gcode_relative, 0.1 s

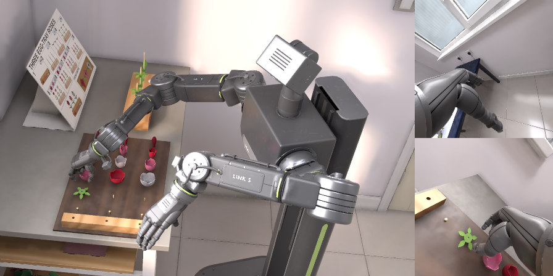R 607 -214 70, -1 0 -100, 96 -28 -1, 21, tips 13 16 104, 13 63 105, 5 36 62, -8 34 55, -18 33 50. L 484 273 352, 0 0 -100, -94 -34 0, 81, tips 13 10 103, 18 -89 104, 3 -90 105, -11 -90 102, -24 -88 86. Base. Camera 726 1116 1402, -28 -71 -65, -95 29 10

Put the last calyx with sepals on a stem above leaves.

G4 P0
